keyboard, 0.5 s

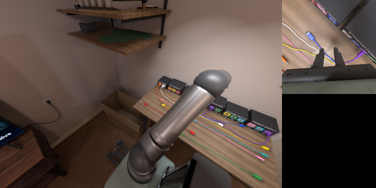R 486 594 502, -2 98 18, 99 -1 14, 26. Base. Camera 684, 0 70 72, 100 0 0

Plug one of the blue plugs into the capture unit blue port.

> a63 f23 w29 k1 q29
